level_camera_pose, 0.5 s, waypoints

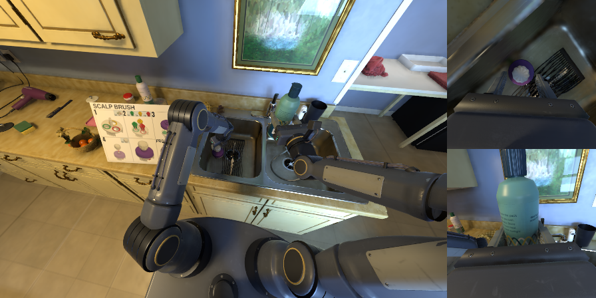R 215 362 428, -12 0 99, 99 0 12, 60. L -35 723 575, -18 95 26, 82 0 57, 62. Base. Head 10 53. Camera 1586, 0 80 60, 100 0 0
R554591357488500599599500512060 L491681394482595526582500557062 B500500500 E500500

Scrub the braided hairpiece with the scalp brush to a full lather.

R554590357488500599599500512050 L491685394
